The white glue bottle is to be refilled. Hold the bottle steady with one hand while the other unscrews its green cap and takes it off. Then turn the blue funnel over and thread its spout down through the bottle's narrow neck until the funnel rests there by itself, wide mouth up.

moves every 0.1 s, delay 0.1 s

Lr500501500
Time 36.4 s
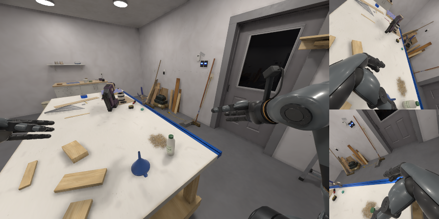C524 R555542347433540563574530560096t517487622i529606624m506607625r482607621e607591279 L406546324578536551562463431096t517513622i529394624m506393625r482393621e380572209

R495497499500498503500t500506502i499494501m500494500r501494500e501497500 L502502501t500499500i500502501m500501500r500505500
R488492497499495509500t500511502i499489501m500488500r501488500e503492499 L506504502501501501500t500486504i500507503m500504501
R481486496498491514500t500511501i499489501m500488500r501488500e503491504 L509506503t500498501i500502501m500503500r500502500
R476482495497489518500t500512500i499488500m500488500r501489500 L510506504501501501500t500490502i500503501m500503500r500501500
R473481494497487520500t500510500i499488500m500488500r501488500 L510506504t500503499i500499499m500502499
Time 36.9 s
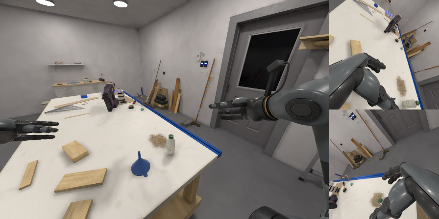C523 R549537346422530555563542566080t517498624i528595625m506595625r483595621e608589279 L408548325578537551562464430092t517506624i529399625m506396625r482397621e380572210

R472481494497487521500t500504500i500499500m500498500r501494500 L510507504501502500500
R471480494497487521500t500515500i499492500m500495500r501494500 L511508504501502501500
R470480493497487521500t500503500i500497500r500498500 L513509505502502501500
R470480493497487522500t500503500i500496500m500495500r500498500 L514509505502502501500
R470481494497487522500t500511499i500494500m500495500r500499500 L514510505502502501500
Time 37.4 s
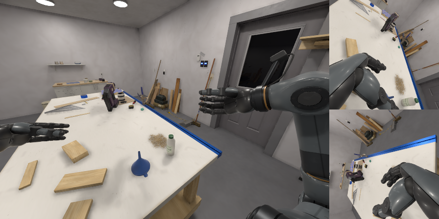C524 R532525342406498533525564573057t517511624i527583625m506586625r484585621e605589289 L415552328579537549560467427091t517508623i528402626m506398624r482398621e381575211

R470481494497487521500t500499500i500501500m500499500 L514510506502502501500
R469481494497487521500i500501500 L515511506501502501500
R472481495496487521500 L515510506501502502500
R476481496494488521500 L515510506502502502500
R484481499491489520500 L516510505502502501500
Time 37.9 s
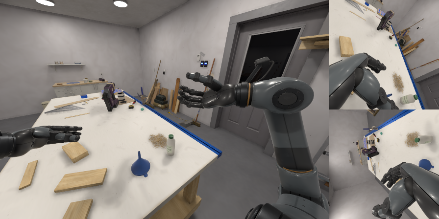C524 R517513338408462512480570569057t517510624i527583625m506584625r484584621e599592297 L423558331580537547558471424091t517508623i528402626m506398624r482398621e382578214

R491482502488489518500 L516511505502502501500
R495483503486489517500 L516510506502502501500
R497483503485490517500 L515510506502502501500
R497483503485490517500 L515510506501502501500
R497482503485490517500 L516511506502502501500
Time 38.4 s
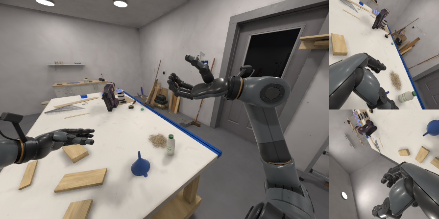C524 R513502339424436508445571543058t517510624i527584625m506584625r484584621e594593303 L431564334581537545556475421091t517508623i528402626m506398624r482398621e383581216

R497482503485490517500 L516511506502502501500
R496482502485490517500 L515510505502502502500
R496482502485490517500 L516510505
R497482502485490517500 L515511506501502501500
R497482502485489517500 L515510506502502501500
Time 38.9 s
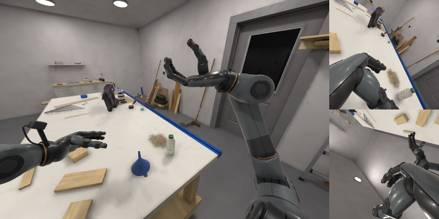C524 R512492341445418517419557511058t517510624i527584625m506584625r484584621e590593309 L440569337582538543553478418091t517508623i528402626m506398624r482398621e385584220

R496482503485489517500 L515510506502502501500
R496485505484490516500 L516510506502502501500
R496489509483491515500 L516511506502502502500
R496495514482492514500 L516510505502502502500
R496501519481493513500 L516510506502502501500
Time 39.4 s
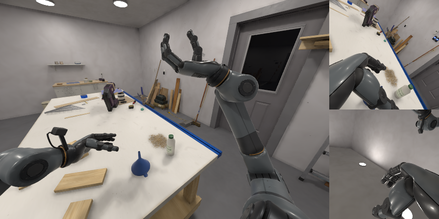C524 R510483345466413535406529480058t517510624i527584625m506584625r484584621e587593313 L448575340582539541550483415091t517508623i528402626m506398624r482398621e388587224

R496504522480493513500 L515511506501502501500
R496504524479493513500 L515511506501502501500
R496504524479493512500 L515510506502502501500e508508508
R497504524480493512500 L516511505502502501500
R497504523480493512500 L516511505502502501500
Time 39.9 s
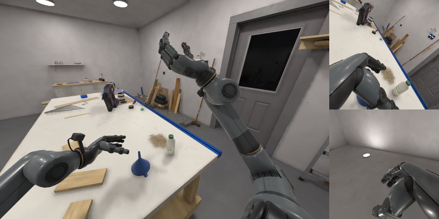C524 R509486358479425563407495463058t517510624i527584625m506584625r484584621e589590313 L457581344583539539547486413091t517508623i528402626m506398624r482398621e391590228

R496504524480493512500 L515510506502502502500
R497504524479493512500 L515510506
R497503524479493512500 L516510506502502501500
R497503524480493512500 L516510506502502501500
R497503524480493512500 L516511506502502501500
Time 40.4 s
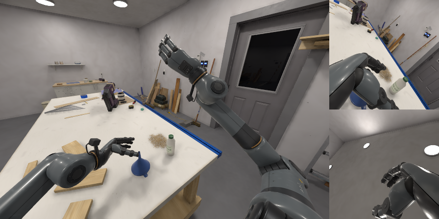C524 R507488372483450585418459459058t517510624i527584625m506584625r484584621e593581313 L465587347584540537544491411091t517508623i528402626m506398624r482398621e394593232

R496508524479494512500 L515510506502502501500
R496514523479497511500 L515511505501502502500
R495521521478499511500 L514509505501502501500
R493527519477500510500 L515509505502502501500
R493531519477501509500 L514510505502501501500
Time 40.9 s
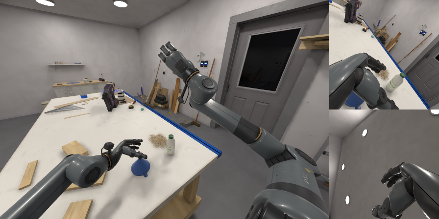C524 R504497385483483597433429476058t517510624i527584625m506584625r484584621e596570313 L474592350584541535540494409091t517508623i528402626m506398624r482398621e398595237

R493533519477502509500 L515510505502501501500
R493533519477502509500e501480501 L514509505501502501500
R493533520477502509500e499479502 L511507505501502501500
R494532520477502509500e496479503 L510506504501501501500
R494531520477502509500e497478503 L509506503501501501500
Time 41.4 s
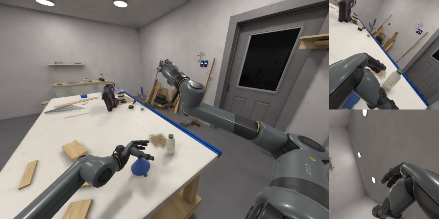C524 R500516396485523596446416512058t517510624i527584625m506584625r484584621e597560313 L481596353585541533538498407091t517508623i528402626m506398624r482398621e402596241

R494532521477502509500 L509507503501501501500
R494533521477502510500 L509506503501501501500
R495533519477503509500 L507505503
R499534517478505508500
R504535510479509507500 L501500500501500500500
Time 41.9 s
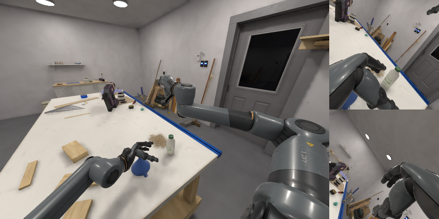C524 R497536407481559578462422550058t517510624i527584625m506584625r484584621e594547315 L485600354584542533536499407091t517508623i528402626m506398624r482398621e405597243

R508536502479512505500 L500499499
R509538496479513502500
R510540494479514501500
R510540495480515501500
R510540495480515501500e491514512
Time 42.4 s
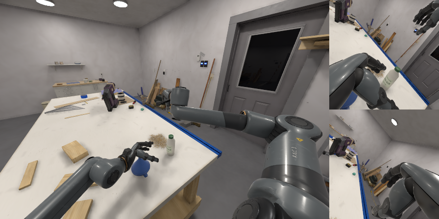C524 R501558406491584553482447582058t517510624i527584625m506584625r484584621e590546318 L485600354584542533536500407091t517508623i528402626m506398624r482398621e405597243

R508529496485511501500e493509508
R504512497493505500500
hold
R500499499
hold
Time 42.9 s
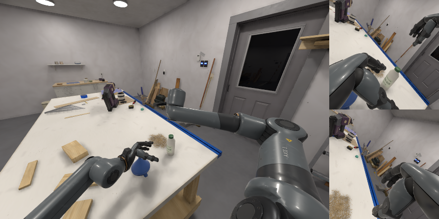C524 R504568404497593538493462592058t517510624i527584625m506584625r484584621e588550322 L485600354584542533536500407091t517508623i528402626m506398624r482398621e405597243

R503510499495504500500
R507527498487510501500
R510538496482513502500
R511540496480514502500
R510535496482513501500
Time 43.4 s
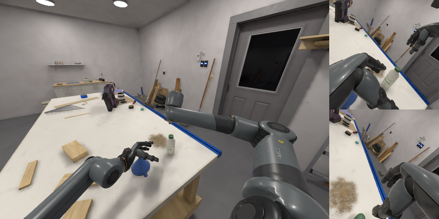C524 R507580402499598519507481598058t517510624i527584625m506584625r484584621e585555324 L485600354584542533536500407091t517508623i528402626m506398624r482398621e405597243

R508529496485511500500
R505520497491507500500
R502508498496503500500
hold
hold
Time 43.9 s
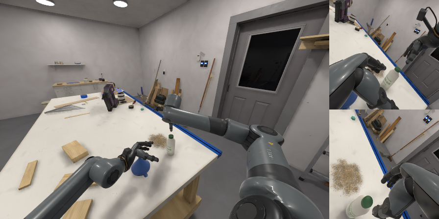C524 R510591400500600500521500598058t517510624i527584625m506584625r484584621e582560327 L485600354584542533536500407091t517508623i528402626m506398624r482398621e405597243

R500501500m500499500
R500511500t500504500i500496500m500495500r500495500
R499522500
R499530500i500496500m500495500r500495500
R499534500t500504500i500495500m500495500r500495500e502507498
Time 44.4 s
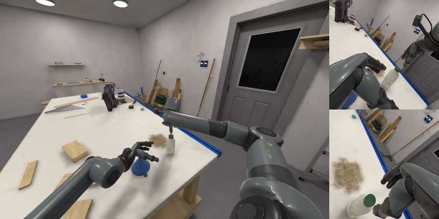C524 R509597400500600500520500598051t517513624i527580625m506580625r484580621e582562327 L485600354584542533536500407091t517508623i528402626m506398624r482398621e405597243

R499530500501500501500t500504500i500495500m500495500r500495500e502507498
R500524499i499494500m500495500r500495500e502507498
R500517499t500504500i499494500m500495500r500495500
R500511499t500504500i499494500m500495500r500495500
Rt500505500i499494500m500495500r500494500
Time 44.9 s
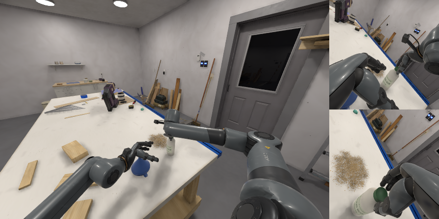C524 R509611400499600500521500598038t517518624i526572625m506573625r485573621e583566326 L485600354584542533536500407091t517508623i528402626m506398624r482398621e405597243

Rt500505500i499494500m500495500r500495500
Rt500505500i499494500m500495500r500494500
R500500500t500506500i499493500m500495500r500494500
Rt500500499i500498500m500495500r501494500
Ri500499499m500495500r501494500
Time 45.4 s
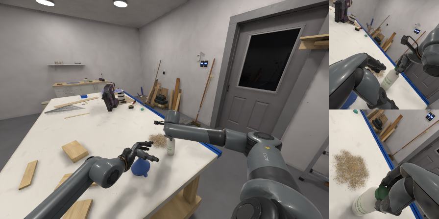C524 R509611400499600500521500598027t517522624i525566626m506565625r486564621e583566326 L485600354584542533536500407091t517508623i528402626m506398624r482398621e405597243

Rm500495500r501494500
Rm500495500r501494500
Rt500502500i500498500m500499500r500497500
Rt501513498i499493498m500498498
Rt502524494i499487496m500495497
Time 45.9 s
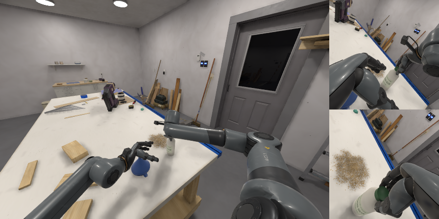C524 R509612400499600500521500598027t517520623i525565625m506560625r487557621e583566326 L485600354584542533536500407091t517508623i528402626m506398624r482398621e405597243

Rt503531491i499483494m500492496
Rt503529491
Ri499482494m500490496r500499500
R500498499
R499491496500500499500t505527492
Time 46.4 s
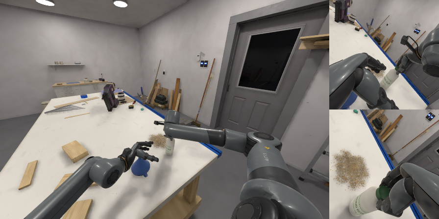C524 R509612400499600500521500598022t515524623i525565625m506561624r487556621e583566326 L485600354584542533536500407091t517508623i528402626m506398624r482398621e405597243

R499484491
R500485480
R501491469
R501496463
R501499461
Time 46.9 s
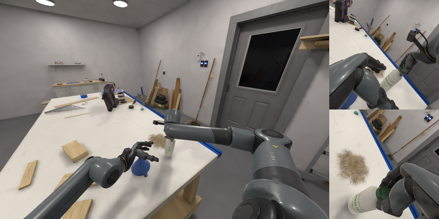C524 R509606390500600501521499598022t515524623i525564625m506560624r487556621e586562324 L485600354585542533536500407091t517508623i528402626m506398624r482398621e405597243

R500501460t506528491
R500501461
R500501463
R500503467
R501508476
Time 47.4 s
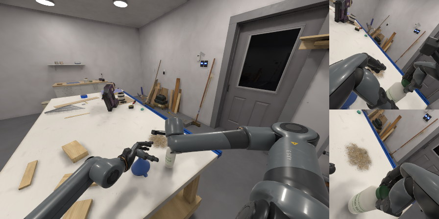C524 R510606369500600501521499598022t516524623i525565625m506560624r487556621e592552317 L485600354585542533536500407091t517508623i528402626m506398624r482398621e405597243

R501512485
R500511493
R500509498
hold
hold
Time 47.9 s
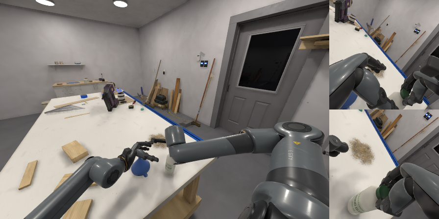C524 R510611364500600500521500598021t517524623i525565625m506560624r487556621e594550316 L485600354584542533536500407091t517508623i528402626m506398624r482398621e405597243

hold
R500501500
Rt503521495i499486496m500493498 L501501501t500496500i500498498m500504500r500503500
Rt501507499i500495499m500498499 L508507503500500498500t500493500i500500498m500506500r500505500
Rt500499500i500501500m500501500r500501500 L517515506501500495500m500506500
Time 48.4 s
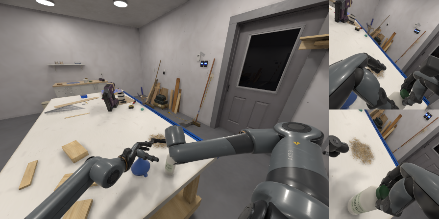C524 R510611364500600500521500598022t517524623i525565625m506560625r487556621e594550316 L486600355585542533536500407088t517506623i528403626m506400624r483400621e405597243

Rt500499500i500501500m500501500r500502500 L525522509503500493500t500495500m500506500r500505500
Rt500499500i500502500m500502500r500503500 L530526511504500492500t500494500i500503499m500506500r500505500e527518506
Rt500498500i500502500m500502500r500503500 L532528513503500491500t500493500i499506500m500506500r500505500e529515508
Rt500495500i501506500m500507500r499507500 L534529512503500490500t500494500i499507500m500505500r500505500e526505514
Rt500491500i501511500m500515500r499512500 L536529512504500490500t500494500i499507500m500505500r500505500
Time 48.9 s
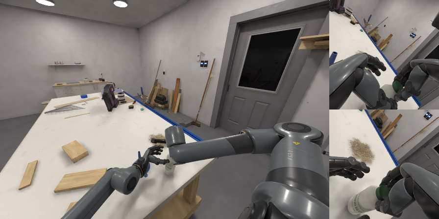C524 R510612364500600500521500598028t516521623i525568625m506563625r486559621e594551316 L501612360590528534535499406071t517496623i528407624m506409624r483407621e416604247

Rt500487500i501514500m500519500r498518500 L534529513504499490500t500495500i499507500m500505500r500505500
Rt500492500r498520500 L527527513503499492500t500495500i499507500m500500501r500505500
Rt500497500r499513500 L523522511502499493500t500495500i499506500r500505500
Rr499507499 L518516507502499495500t500496500i499506500m500497500r500505500
L512510504501500497500t500496500i499505500r500505500
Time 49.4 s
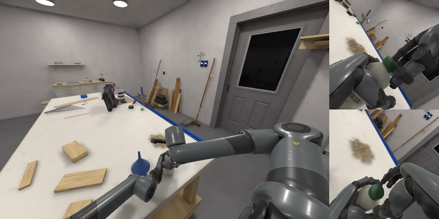C524 R510612364500600500521500598056t516510623i527582625m506583625r484582621e593551316 L516626366593511535536499407057t517489623i527417624m506412625r484415621e428594261

Rr500501500 L505505502t500496500i500499500r500505500
Lr500505500
Lt500497500r500505500
Lt500497500r500505500
Lt500497500r500505500
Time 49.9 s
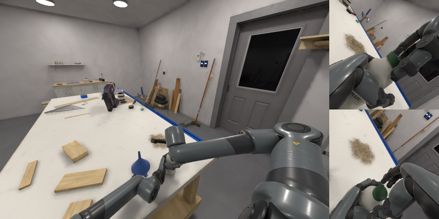C524 R510612364500600500521500598055t516511623i527582625m506583625r484583621e594551316 L519628367593509535535499407053t517484623i527418624m506411624r485422621e433593264

Lt500497500r500505500
Lt500497500r500505500
Lr500505500
Lt500497500r500505500
Lt500493499i500506500m500503500r499491500
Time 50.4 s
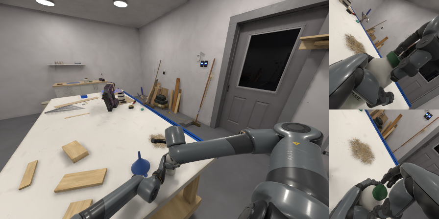C524 R510612364500600500521500598055t516511623i527582625m506583625r484583621e594551316 L519627367593509535536499407050t517480623i527417624m506411624r485430621e433593264

Lt502474493i499517498m500509499
Lt504459483i498526495m500514498
Lt505461481i498525494m500513498
Lt505465483i498524494m500513498r500501500
R499500500t500503500i500498500m500497500r500497500 Lt504470487i498521495r500505500
